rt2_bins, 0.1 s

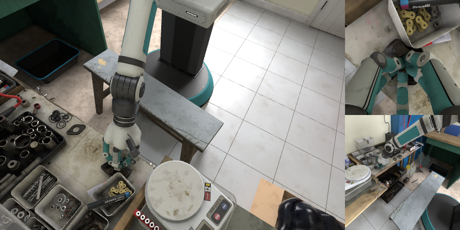R 801 251 657, 47 15 -87, 5 -99 -15, 3, tips 0 -7 142, 10 -5 144, 7 8 144, -6 9 144, -9 -5 144. Camera 924 451 1259, -51 -22 -83, -52 85 9

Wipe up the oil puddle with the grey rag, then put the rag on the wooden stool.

0 126 132 128 128 128 129 219 128 128 128 128 128 128 128 128 128 128 128 128 128 128 128
